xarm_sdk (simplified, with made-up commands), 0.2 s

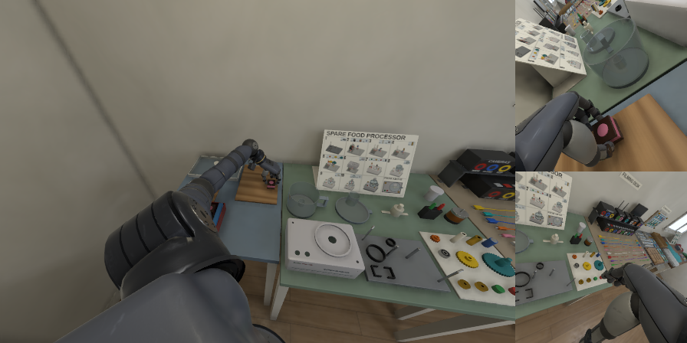R 542 -154 352, 0 0 -100, 100 0 0, 96, tips 15 -12 123, 21 106 124, 4 106 125, -13 107 122, -28 104 102. L 514 526 47, 0 0 -100, -76 66 0, 21, tips 15 -22 124, 15 -72 125, 6 -43 69, -10 -41 61, -22 -40 55. Base. Head 54 41. Camera 100 69 660, 44 61 -66, 81 -59 0
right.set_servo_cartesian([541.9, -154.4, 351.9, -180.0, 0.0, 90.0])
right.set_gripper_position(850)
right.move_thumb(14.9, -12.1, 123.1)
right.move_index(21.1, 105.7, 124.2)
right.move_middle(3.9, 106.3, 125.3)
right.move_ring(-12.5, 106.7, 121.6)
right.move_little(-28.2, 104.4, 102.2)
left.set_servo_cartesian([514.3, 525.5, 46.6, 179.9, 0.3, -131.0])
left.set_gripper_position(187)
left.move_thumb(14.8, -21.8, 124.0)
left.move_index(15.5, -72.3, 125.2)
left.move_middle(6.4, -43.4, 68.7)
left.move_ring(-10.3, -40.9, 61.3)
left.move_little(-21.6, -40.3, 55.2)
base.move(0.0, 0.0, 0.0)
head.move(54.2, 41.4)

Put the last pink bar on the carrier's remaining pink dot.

right.set_servo_cartesian([541.6, -154.6, 352.0, -180.0, 0.0, 90.0])
right.move_thumb(14.9, -12.0, 123.1)
left.set_servo_cartesian([497.6, 525.7, 65.9, 179.9, 0.0, -131.2])
left.set_gripper_position(57)
left.move_thumb(14.9, -25.6, 123.3)
left.move_index(15.8, -68.6, 124.6)
left.move_middle(6.3, -43.3, 69.2)
left.move_ring(-10.4, -41.0, 61.1)
left.move_little(-21.2, -40.3, 55.1)
base.move(0.0, 0.1, 0.0)
head.move(54.1, 41.4)
